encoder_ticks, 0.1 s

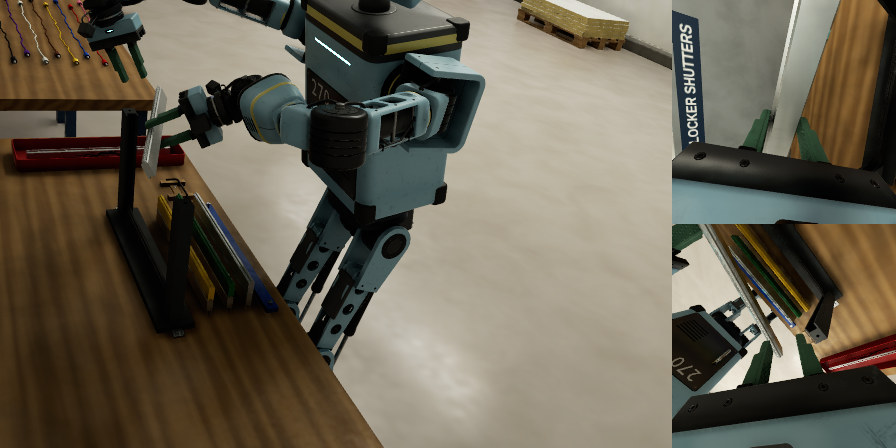R joints 115 22 -101 59 -54 105 -20, 509 -159 404, -41 15 -90, 77 -47 -43, 34. L joints 104 32 -102 123 25 -70 0, 509 44 355, 82 -28 -50, -47 16 -87, 38. Torso joints 503. Base. Camera 889 1297 946, -49 -72 -49, -87 46 20
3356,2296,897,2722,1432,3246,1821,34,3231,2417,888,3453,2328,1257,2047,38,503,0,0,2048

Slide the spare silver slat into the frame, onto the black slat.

3332,2205,918,2636,1447,3256,1788,34,3228,2417,887,3451,2325,1260,2049,0,504,0,0,2048
